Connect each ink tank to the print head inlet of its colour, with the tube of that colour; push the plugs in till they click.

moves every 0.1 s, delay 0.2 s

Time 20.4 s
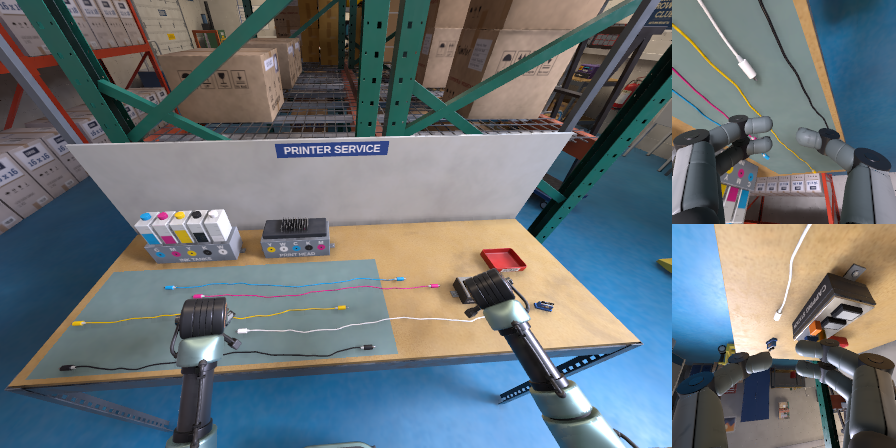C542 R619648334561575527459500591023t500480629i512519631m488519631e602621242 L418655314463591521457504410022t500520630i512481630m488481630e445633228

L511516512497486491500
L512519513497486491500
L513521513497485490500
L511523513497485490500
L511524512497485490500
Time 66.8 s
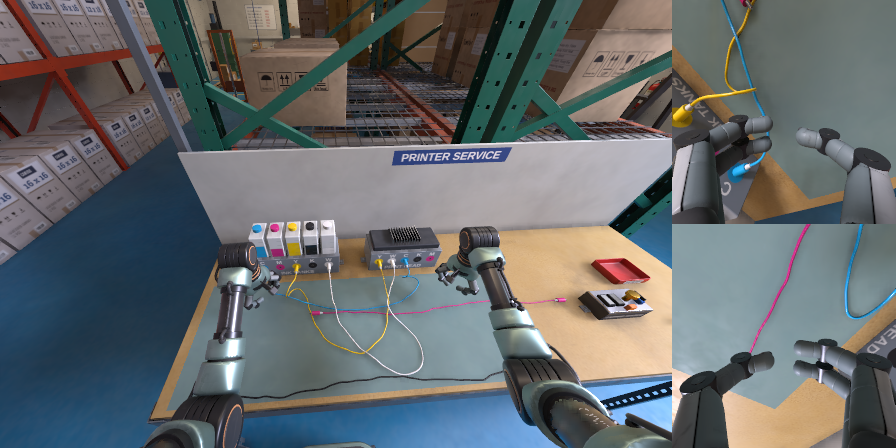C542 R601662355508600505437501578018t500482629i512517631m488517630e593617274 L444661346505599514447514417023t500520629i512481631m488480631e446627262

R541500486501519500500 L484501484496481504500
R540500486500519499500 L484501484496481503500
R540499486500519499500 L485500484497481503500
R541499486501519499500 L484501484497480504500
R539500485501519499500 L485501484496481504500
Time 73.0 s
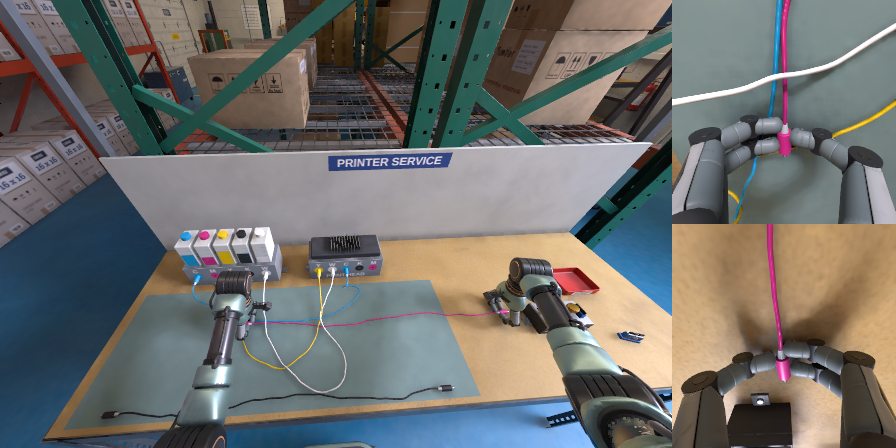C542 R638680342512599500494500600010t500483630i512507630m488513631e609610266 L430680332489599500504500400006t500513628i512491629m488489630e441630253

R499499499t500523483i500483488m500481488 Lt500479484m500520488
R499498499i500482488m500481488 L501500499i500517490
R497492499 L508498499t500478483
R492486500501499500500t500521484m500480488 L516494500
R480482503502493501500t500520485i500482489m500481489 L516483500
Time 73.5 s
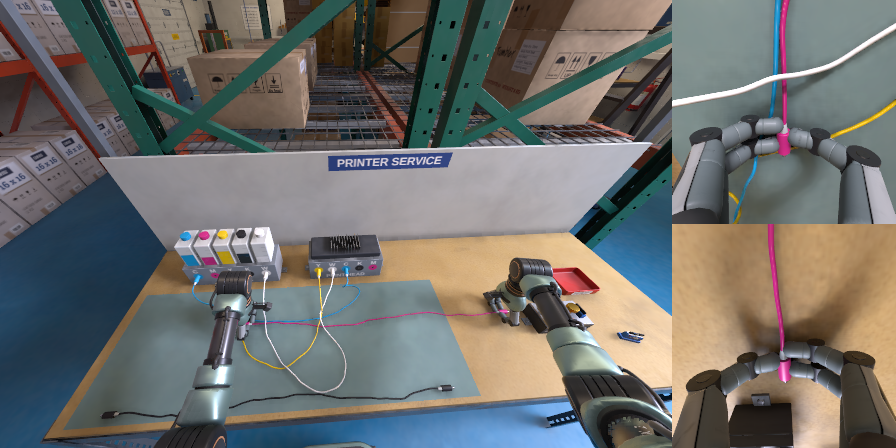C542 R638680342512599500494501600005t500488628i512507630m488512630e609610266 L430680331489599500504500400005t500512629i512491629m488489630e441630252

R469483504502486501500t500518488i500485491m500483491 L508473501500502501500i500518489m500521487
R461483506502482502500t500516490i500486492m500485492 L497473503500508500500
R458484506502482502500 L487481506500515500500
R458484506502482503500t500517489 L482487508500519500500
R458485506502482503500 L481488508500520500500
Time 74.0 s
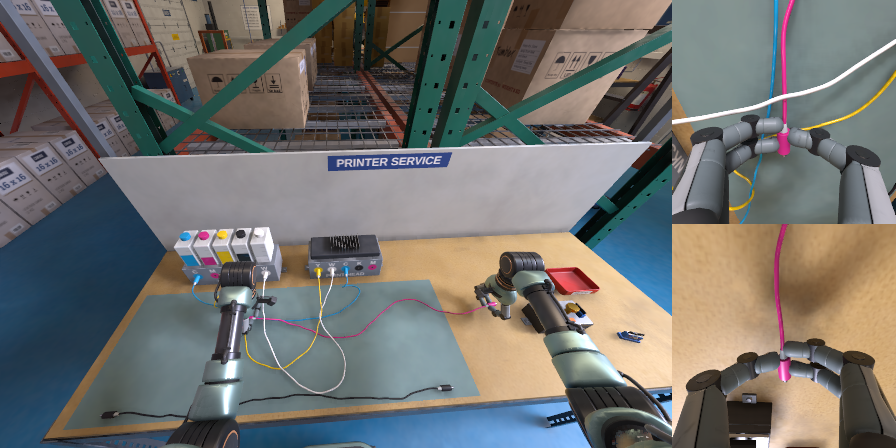C542 R624672345509599505474497597005t500488629i512507630m488511631e608612263 L434671333488599500496500400004t500512629i512491630m488489631e446630254

R458486506502481503500 L481488508500520500500
R458487507502481502500 L481489508500520500500
R458489507502482502500 L481491508500519500500
R457490507502483503500 L480492508500519500500
R457491507502482503500 L479492509501520500500
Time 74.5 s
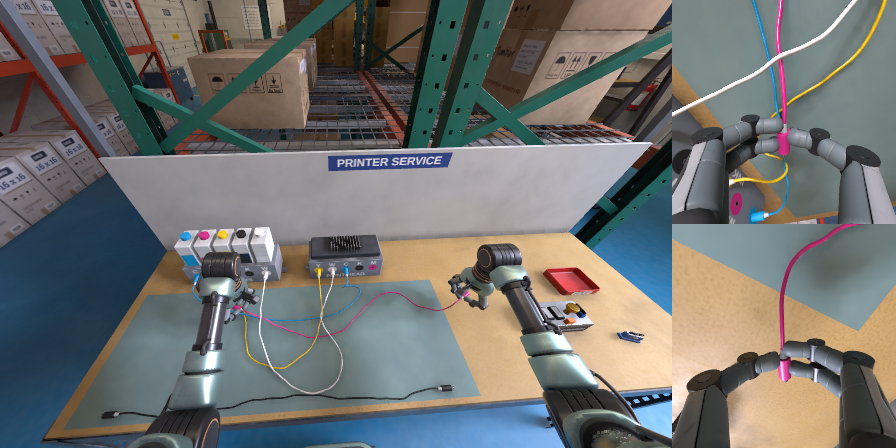C542 R603665349503599511445492583005t500488629i512508631m488512631e602617263 L425665337489599504462500408004t500512629i512491630m488489631e437628258

R459493507502482502500 L480494508500519500500
R460496506502481502500 L481496508500520500500
R461497506503481503500 L482497508500520500500
R462498506502481503500 L482498507500520500500
R461499506502482503500 L482499507501520500500
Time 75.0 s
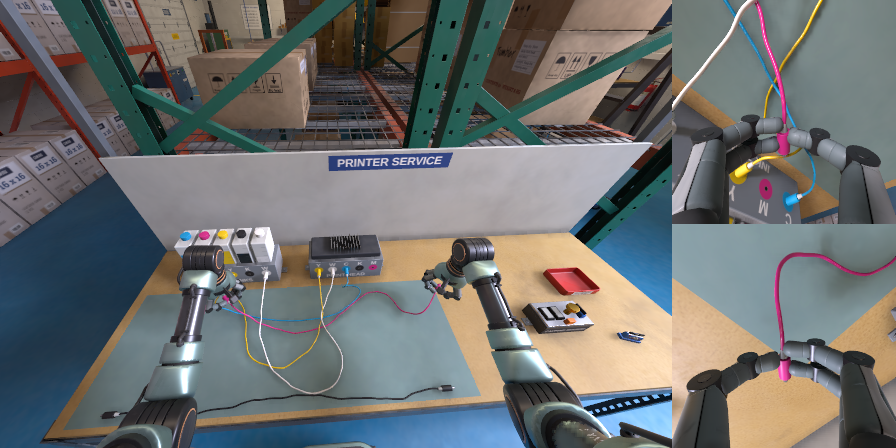C542 R582662352494599514421487560005t500488629i512508631m488512631e590622266 L415662342491599508432500427004t500512629i512491630m488489631e427626261

R460500507502482502500 L482500507501520499500
R461501507503482502500 L482501508500519500500
R460501507503482503500 L481502508500519500500
R460502507502482503500 L482502508500520500500
R460502507502482502500 L482502508500520500500
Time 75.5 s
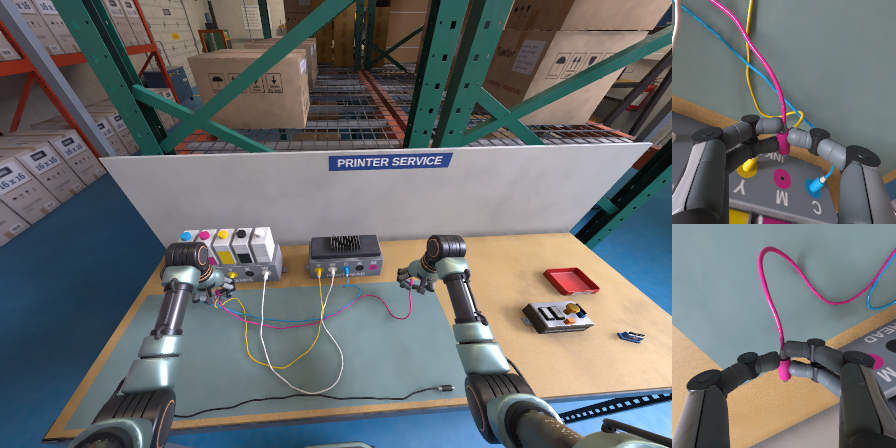C542 R561663356485598514407481531005t500488629i512508631m488512631e575625270 L406663347495599510411500455004t500512629i512491630m488489631e418623263

R460502506502482502500 L482502508500519500500
R460502506503482503500 L482502508501519500500
R463501506502483503500 L483501507501518500500
R476501504502489502500 L489500504501512501500
R492499501501496500500 L496499500500505501500
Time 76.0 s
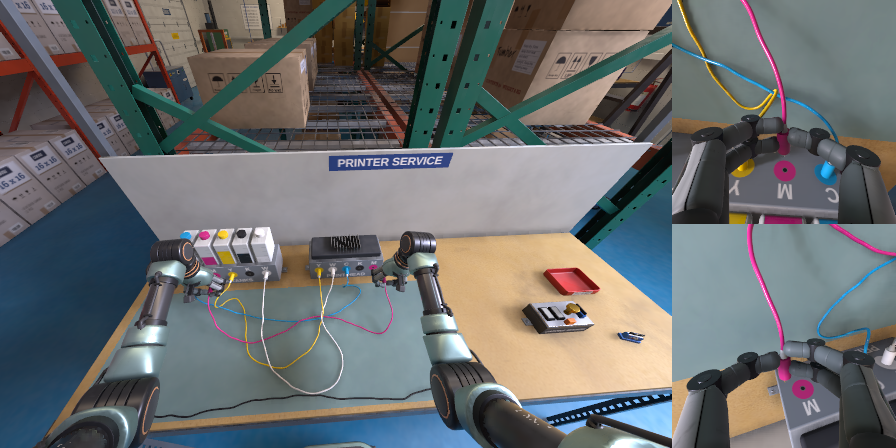C542 R540664360476596512403476498005t500488629i512508631m488512631e560624275 L397665351499599512401500489004t500512629i512491630m488489631e412618266

hold
L502498499
hold
hold
hold
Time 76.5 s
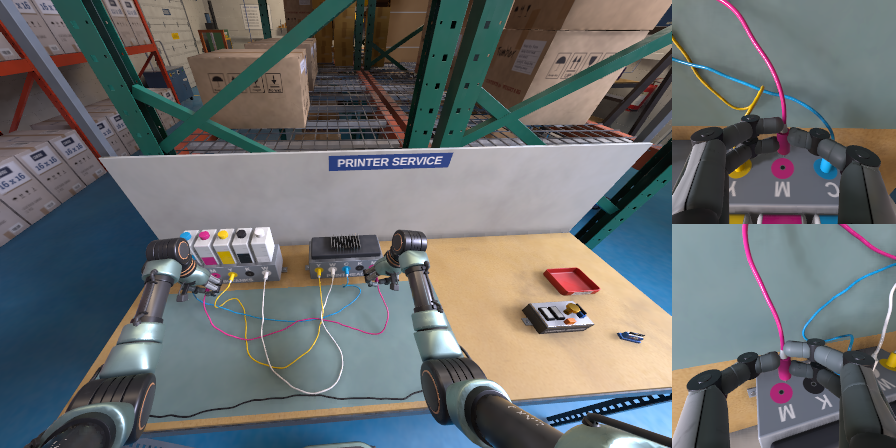C542 R536664361475596511403476491005t500488629i512508631m488512631e556623276 L394665352499599512400500497004t500512629i512491630m488489631e410617267

R501500500 L501499499
L502498499
hold
hold
R501499499
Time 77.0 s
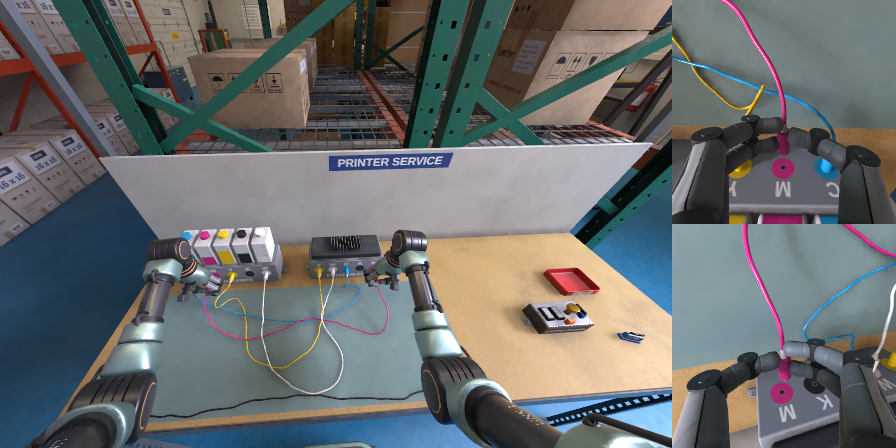C542 R536665361475596511403476492005t500488629i512508631m488512631e556623277 L395665352499599512400500496004t500512629i512491630m488489631e410617267

hold
R501502506499500500500 L500502506499501499500
R501508518496501500500 L498507519496503499500
R501509523495502500500 L498508524495503499500
R501506519t500518488i500484490m500483490 L500505519
R500501512t500519486i500483489m500482489 L500501511
R500498507 L500497506
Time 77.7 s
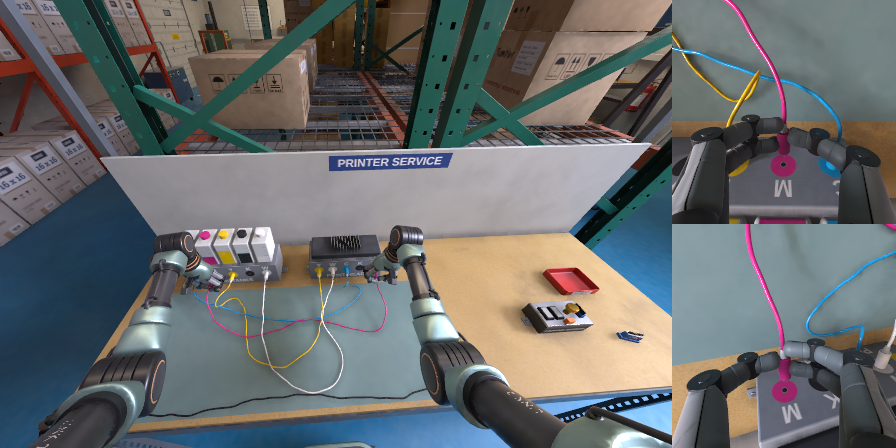C542 R536667367475597507403476494005t500488629i512508631m488512631e556619284 L394667359501600508400501499004t500512629i512492630m488489631e413612277

R500497506 L500496506
R500498509t500520486i500483489 L500498510
R500498514t500521485i500482488m500481488 L500498514
R500498517t500523482i500480486m500479486 L500497517
R499498519 L499497520
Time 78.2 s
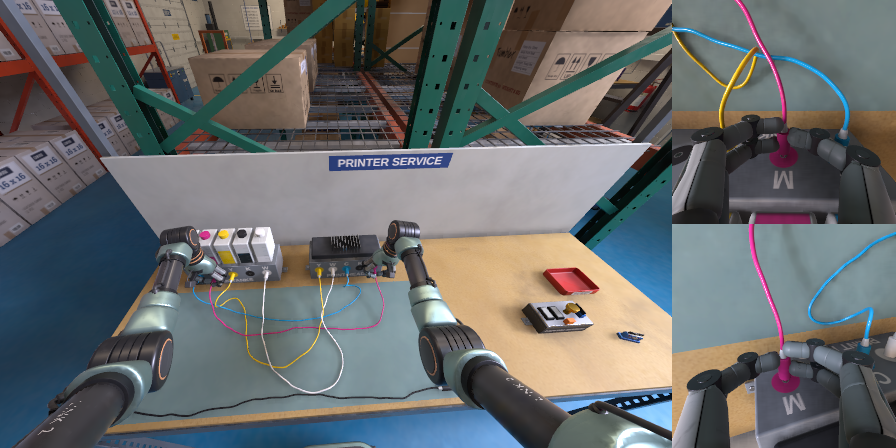C542 R536668373475597506403476495004t500488629i512507630m488511631e556615290 L394668364501600506400501500004t500512629i512492630m488489631e415607284

R499498522 L499497524
R499498522 L500497524
Lt500477482i500519488m500522486
R500498515 L500498515
R501499503 L501498503
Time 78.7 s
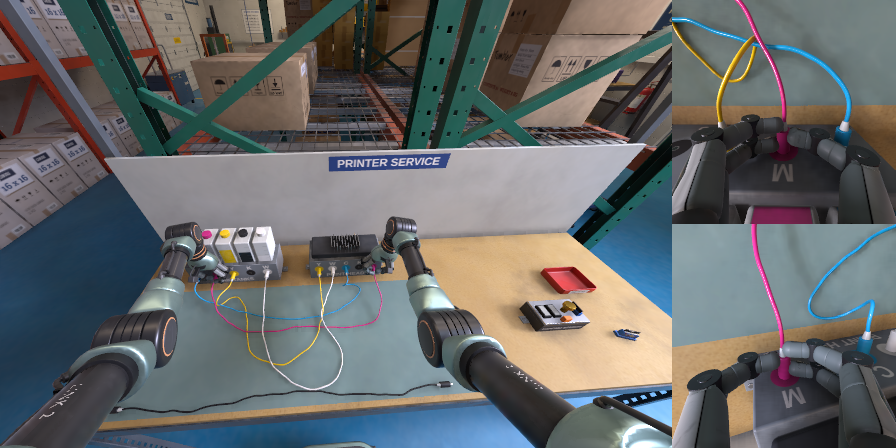C541 R535668378475597505403476495004t500488629i512507630m488511631e555610299 L393668369501600505400501499004t500511629i512491630m488489631e415601293

R501499497 L501499497
R501499497 L501499497
hold
hold
Ri500481487
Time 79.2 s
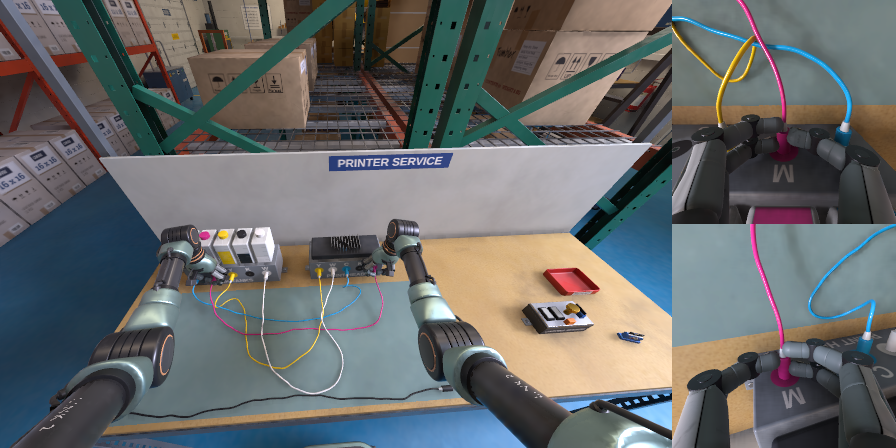C542 R536668373475597506403476495004t500488629i512507630m488511631e556614290 L394668364501600507400501499004t500511630i512492630m488489631e415607283

R501499500t500517488i500488492m500485490 L501498501t500484487i500512492m500515490
Rt500503497i500501498m500498496 Lt500497496i500500498m500502497
Rt500493501i500511500m500507499 Lt500507500i500490500m500493499
Rt500491501i500513500m500508499 Lt500509501i500489501m500491500
Rt500490501i500513501m500508500 L501497499t500509501i500489501m500491500
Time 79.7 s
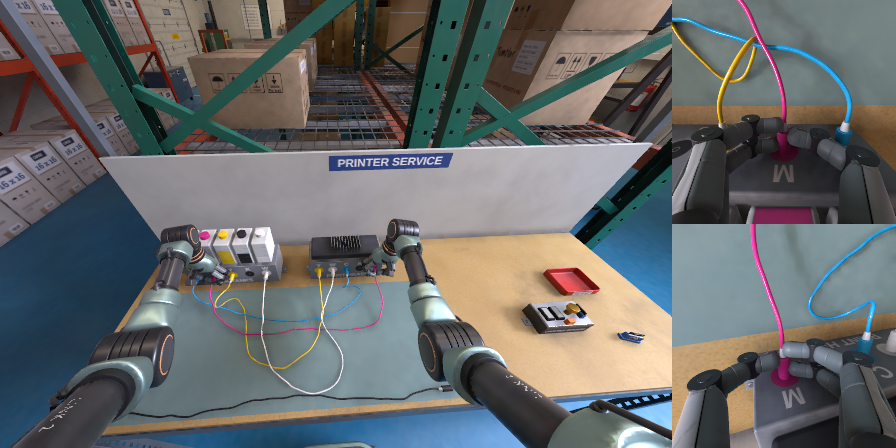C542 R536668373475597506403476495005t500488629i512507630m488512631e556614290 L394668364501600507400501499005t500512629i512491630m488489631e415607283

R501494496t500495500i500506501m500504500 L501493495t500505500i500495501m500495500
R501487492t500499499i500501500m500501500 L500486491t500501500m500499500
R504480482500502500500i500499500 L500481481500497500500i500501500
R508479472500505499500t500501500 L501480471500494500500
R516486469499510498500 L501487466500489500500
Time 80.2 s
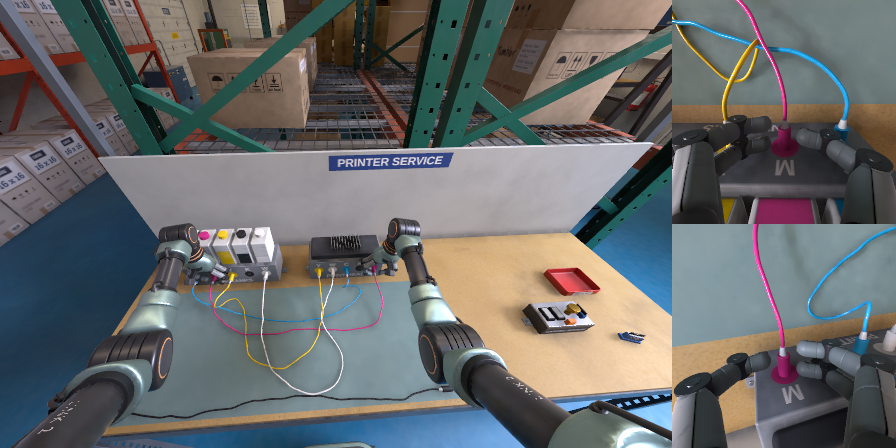C542 R536665372475597507403476495025t500478630i512520630m488520630e556615288 L394665363501600507400501500024t500521629i512480631m488480630e414608281

R522495471498515498500 L500494468500483500500
R526500473498518498500 L499499471500480500500
R528501473498519497500 L499501471500480500500
R527501472498519497500 L499500471500480501500
R527501472498519497500 L499500470500480501500
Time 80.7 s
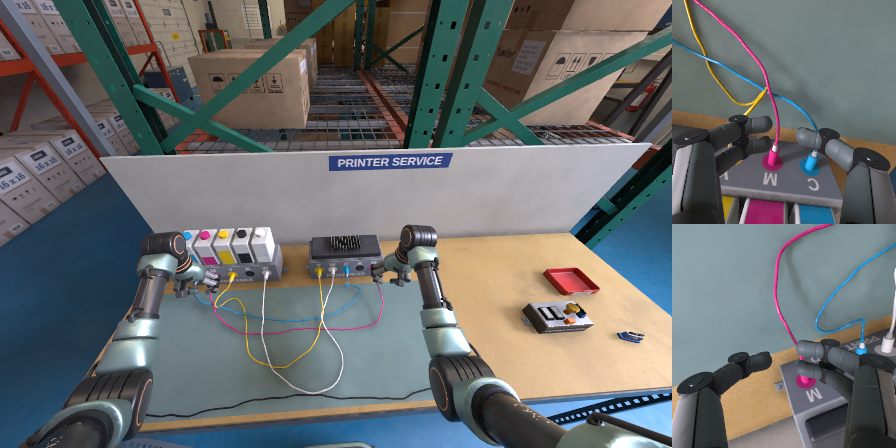C542 R545660359480597510403479515023t500479630i512520630m488520630e561624276 L394660349499600508403501477023t500520630i512481631m488480631e408616267

R526500472497519497500 L499500470500480500500
R526500473497519497500 L499500470500480500500
R525501474498518497500 L499500472500480500500
R526501475498518497500 L498501473500480501500
R525500475498518497500 L499501473501480500500
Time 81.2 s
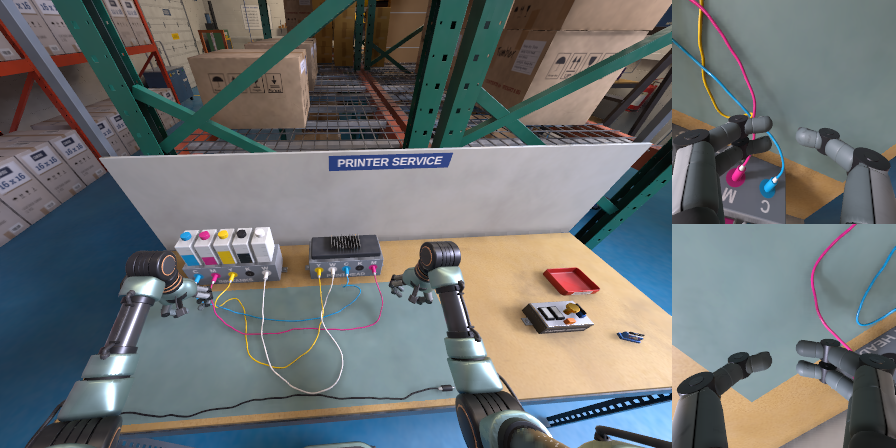C542 R558661345489599511413485548023t500479630i512520630m488520630e571629263 L393661334495600507417500444023t500520630i512481631m488480631e402619252

R526500474498519497500 L499500472501480500500
R527501472498519497500 L499500470500480500500
R527501472498519497500 L499500469500480500500
R528501471498519497500 L498500469500480501500
R528500472498519498500 L498500470500480501500
